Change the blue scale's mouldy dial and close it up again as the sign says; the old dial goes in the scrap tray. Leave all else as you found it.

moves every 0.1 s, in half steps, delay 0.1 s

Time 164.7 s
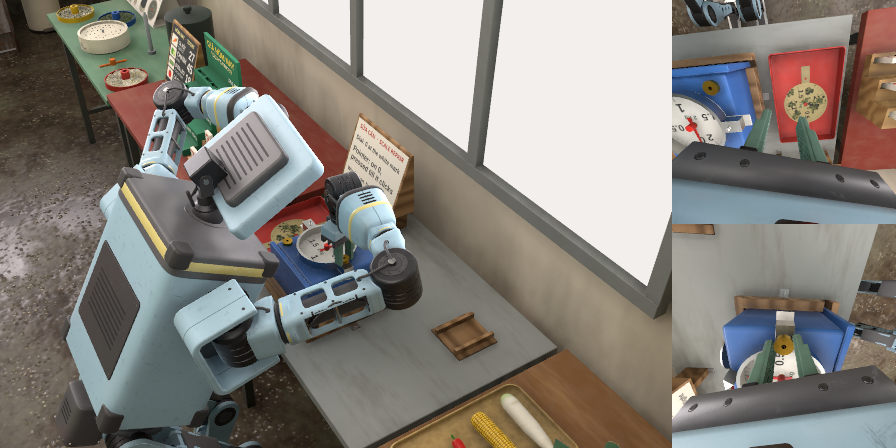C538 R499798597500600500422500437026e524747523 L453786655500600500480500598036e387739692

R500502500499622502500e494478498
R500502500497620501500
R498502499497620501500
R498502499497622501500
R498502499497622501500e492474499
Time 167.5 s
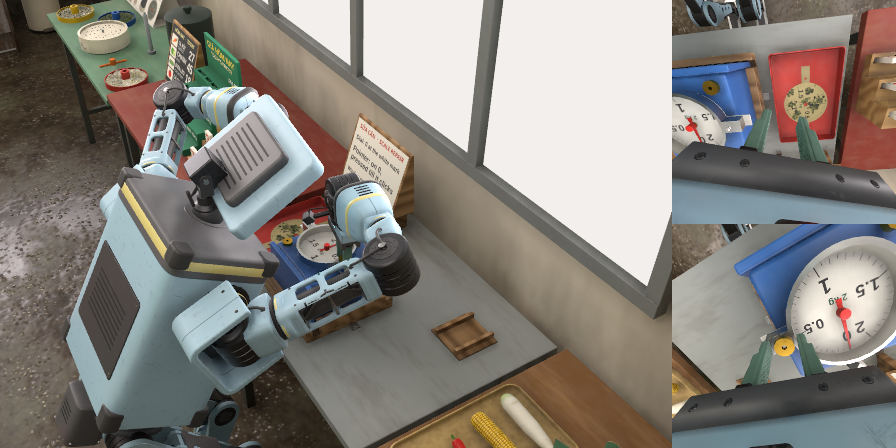C538 R498798596500600500450500587035e521738523 L453786655500600500480500598036e387739692

R502500501502382501500e506520500
R500500500503384499500
R500500500503384499500
R500500500501384498500
R500500500501382498500e503514503
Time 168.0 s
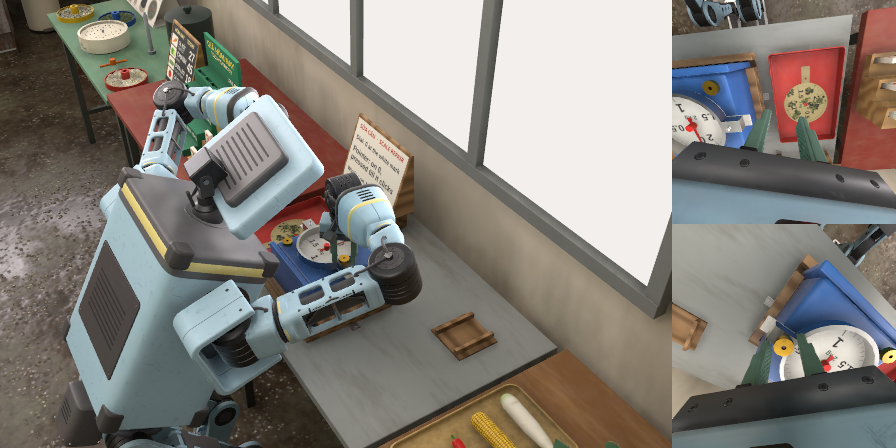C538 R499798596500600500400500507035e523743522 L453786655500600500480500598036e387739692

R500500500500382500500
R500500500502384501500
R500500500502384501500
R500500500503382499500e503510499
R500500500501382498500
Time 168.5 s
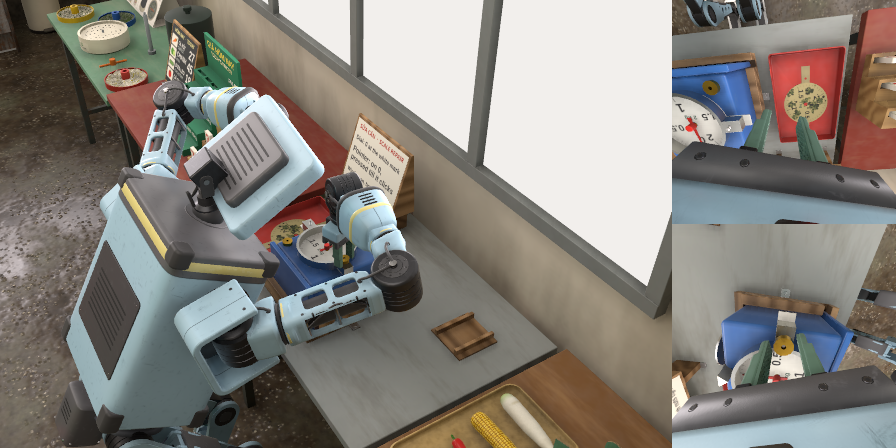C538 R499798596500600500446500416035e524748523 L454786655500600500480500598036e387739692

R500500500501384498500
R500502500500384500500
R500500500500382500500
R500500500502384501500e502510501
R500500500502384501500
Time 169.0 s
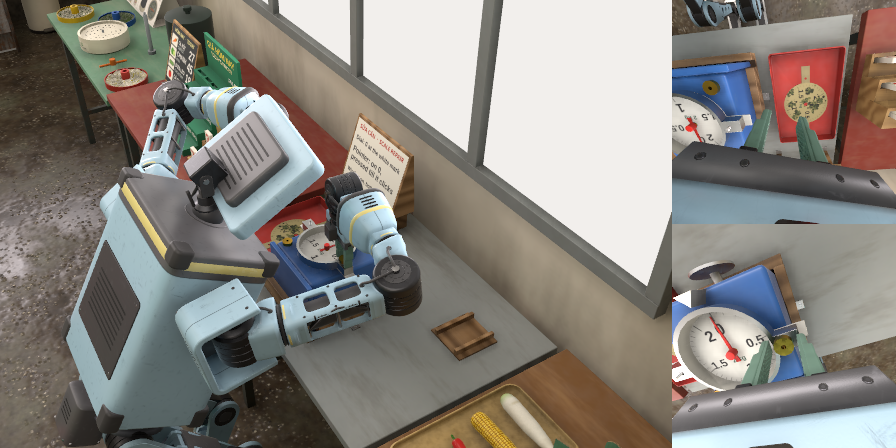C538 R498798597500600500549500413035e524752524 L454786655500600500480500598036e387739692

R500500500501384498500
R500500500501384498500
R500500500502388501464e501510503
R500500500500428500500
R500500500500472500500
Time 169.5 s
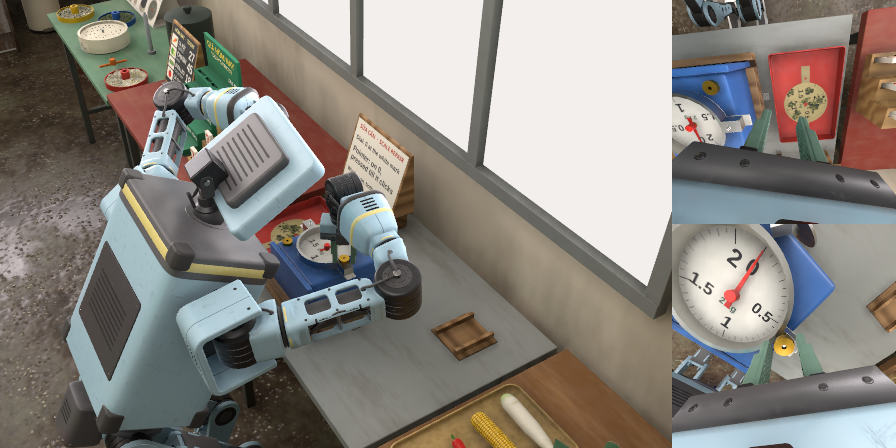C538 R499798596500600500600500500026e525755524 L453786655500600500480500598036e387740692

R500498500
R500498500500504500500
R500498500500540500500
R500498500500584500500
R500498500500606500500
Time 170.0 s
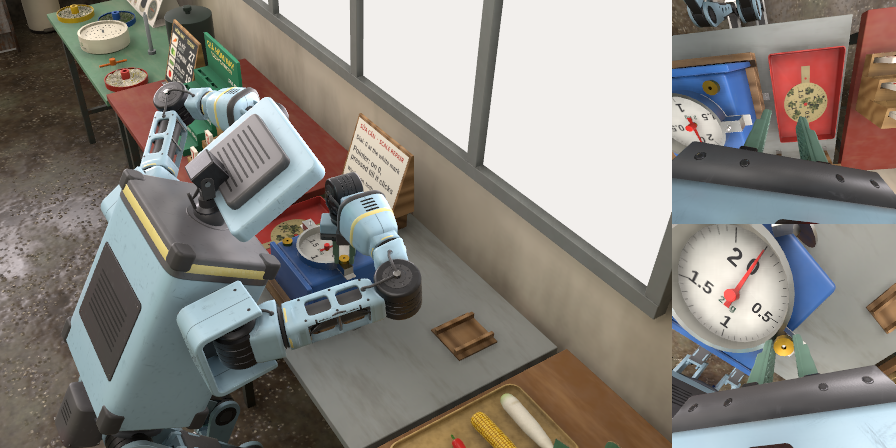C538 R498798596500600500598500483025e525755524 L454786655500600500480500598036e387740692

R500498500498610499500e499480497
R500498500497608501500
R500498500497608501500
R500498500498610499500
R500498500498610499500
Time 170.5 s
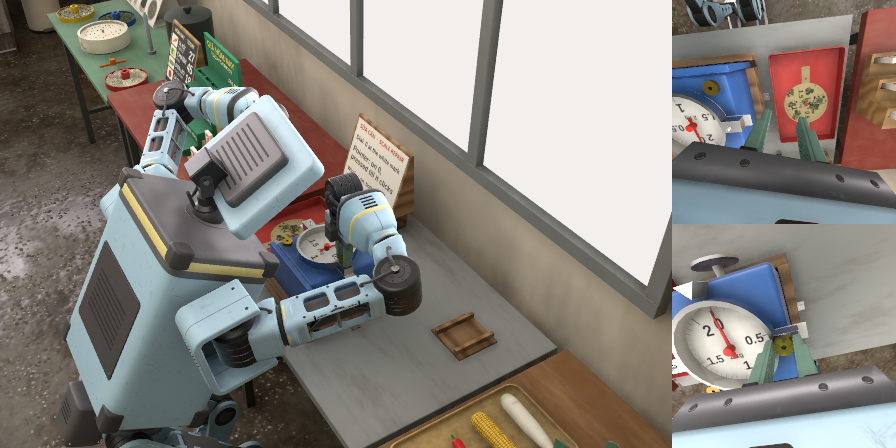C538 R498798597500600500538500407025e524752524 L453786655500600500480500598036e387739692

R500498500499610502500e497480497
R500498500499610502500
R501498498497610501500
R501498498497610501500
R501498498497610501500
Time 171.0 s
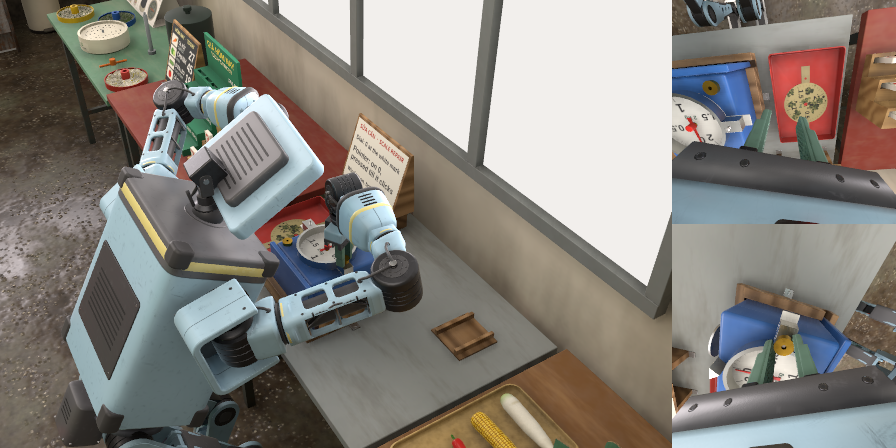C538 R499798597500600501434500425025e524747523 L453786655500600500480500598036e387739692

R501498498497610501500
R501498498497608501500e494476498
R501498498497610501500
R499498497497610501500
R499500497497610501500
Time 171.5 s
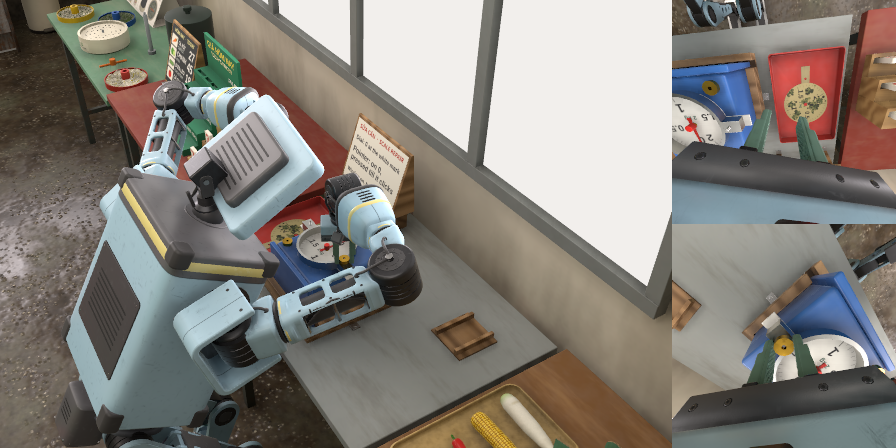C538 R499798597500600501400500507025e523743522 L453786655500600500480500598036e387739692

R498498499497610501500
R498498499497606503500e493478501
R498498499499570502500
R498498499500526500500
hold
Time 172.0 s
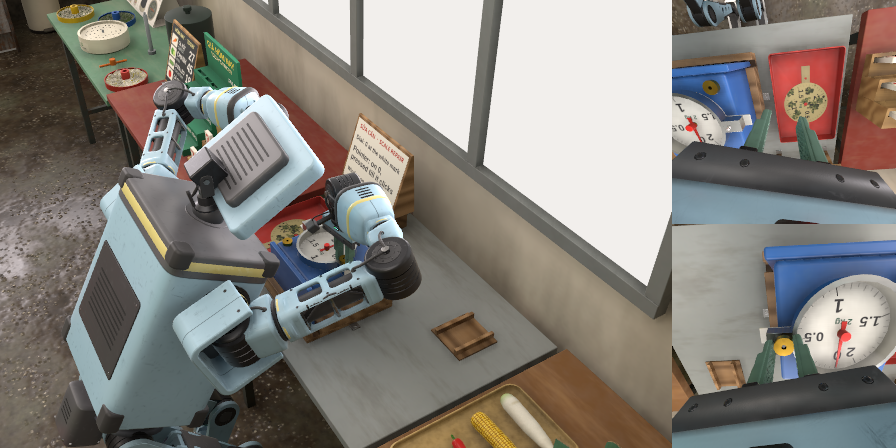C538 R499798597500600500437500577025e522739522 L454786655500600500480500598036e387739692

hold
R498498499499548502500
R498500499497590501500
R498500499497570501500
R498498499500526500500
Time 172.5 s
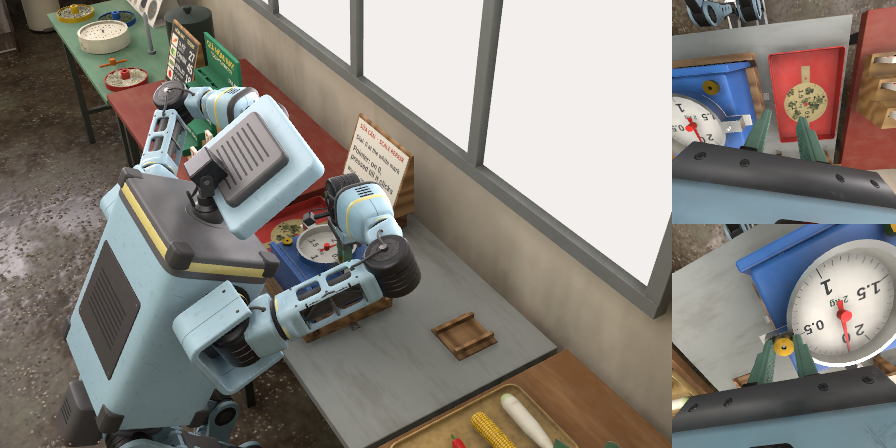C538 R499798597500600500472500596025e521737522 L454786655500600500480500598036e387739692

hold
hold
R498500499497546501500
R498500499497584501500e491478501
R498500499497564501500
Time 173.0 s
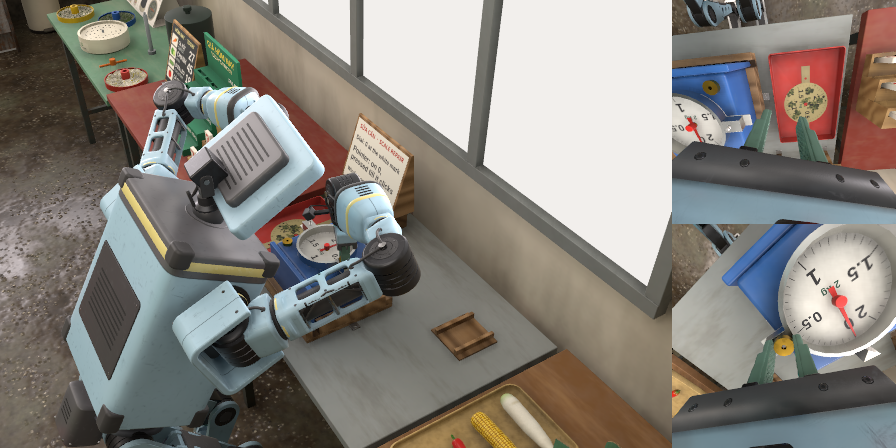C538 R499798597500600500507500600025e520735522 L454786655500600500480500598036e387739692

R498500499498524499500
hold
hold
R498500499499522502500
R498500499499540502500
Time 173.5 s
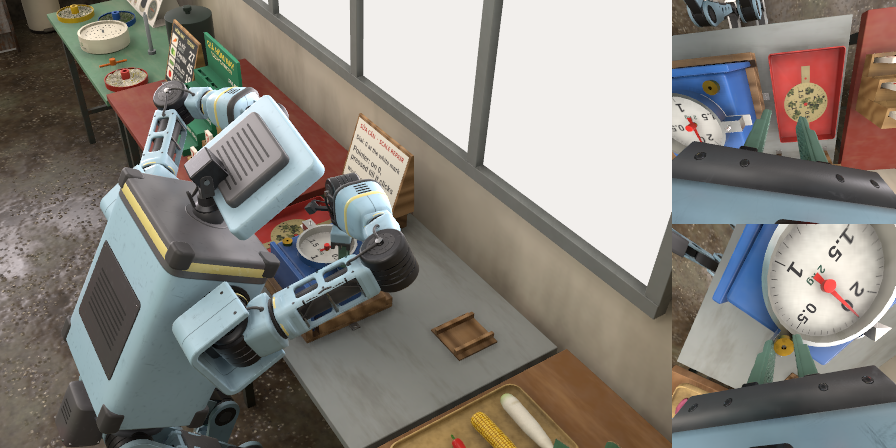C538 R499798597500600500519500598025e520734522 L454786655500600500480500598036e387739692

R498500499500532500500
R500500500500514500500
hold
hold
R501500498498502499512
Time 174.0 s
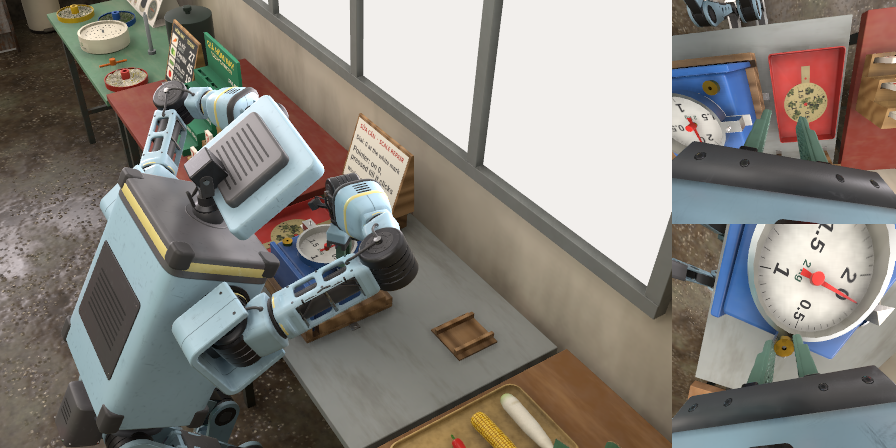C538 R498798597500600500536500593026e519733522 L453786655500600500480500598036e387739692

hold
R500498500500500500500
hold
R500490500 L502502490
R500472500 L507504473
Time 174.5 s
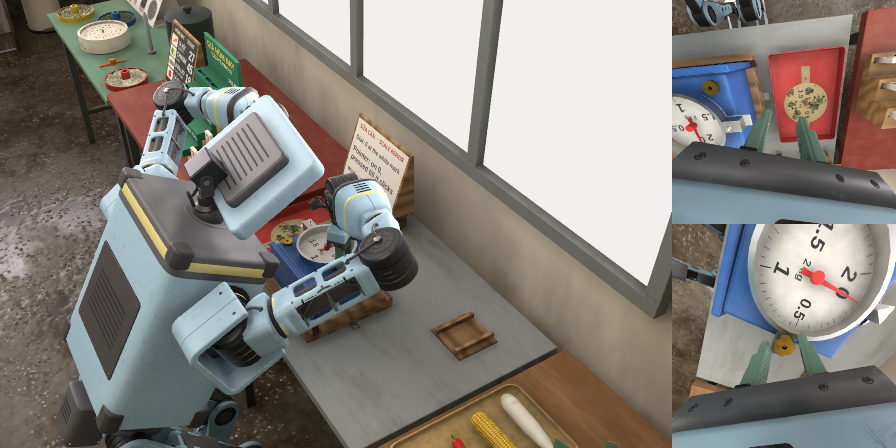C538 R499798596500600500536500593038e519733522 L454786655500600500480500598036e387739692

R502454494500492500540 L512510444
R502442484500476500540 L520514417
R506448470500452500540 L524518397e579466472
R508472456500426500540 L524518391
R510492446502410501538 L520516406
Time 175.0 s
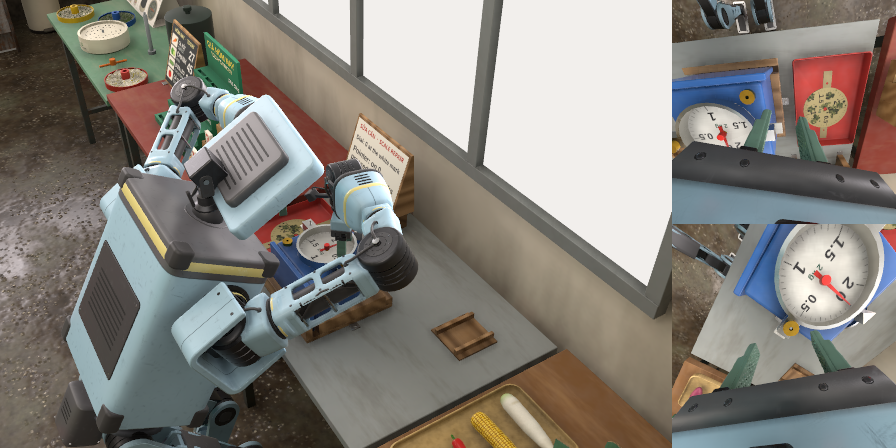C538 R499786592500600500511500599079e519729518 L458789635500600501480500598036e400734689

R511500444502406501500e516524446 L515512433
R511500444501404498500e512520444 L510508461
R509500443501404498500e510522446 L504506484
R509500443500404500500e510528446 L501504498
R510500446500408500500e506526448 L499502502
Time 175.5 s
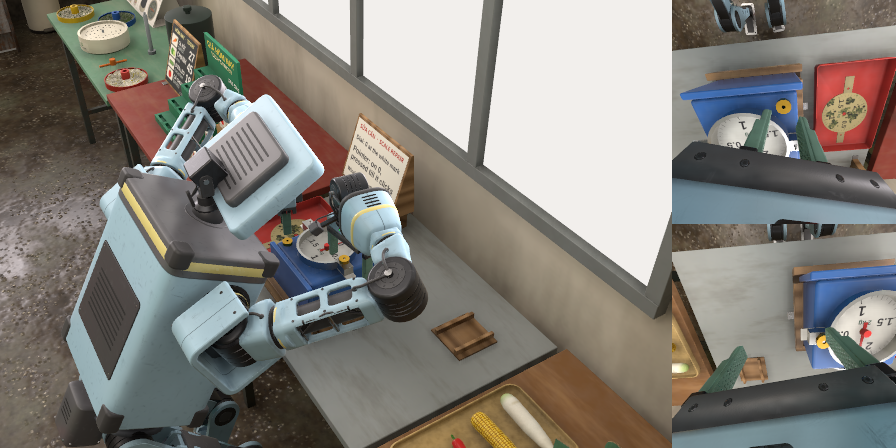C538 R502786577500600500431500572110e522735503 L461792622500600500480500598036e414730682

R508500456500422500500
R505500467500444500500 L500502500
R502500479500468500500
R501500492500486500500
hold
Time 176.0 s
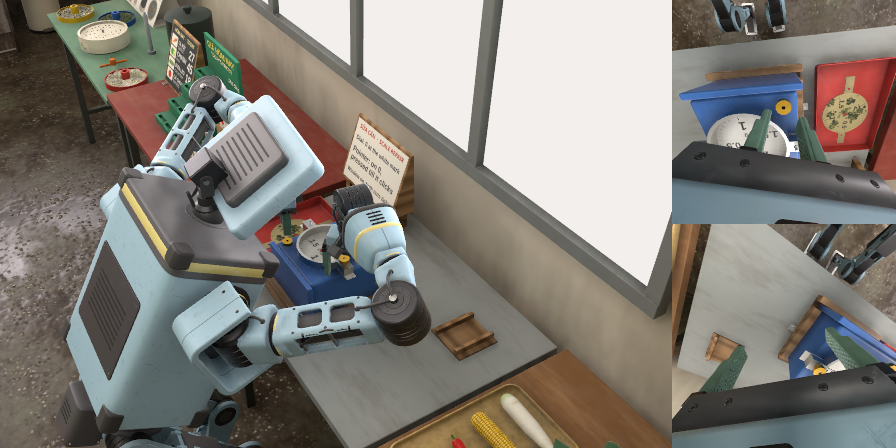C538 R504786567500600500404500526110e524741493 L461792622500600500480500598036e413731682

hold
hold
L500514500
L500532500
L500546500
L501550498
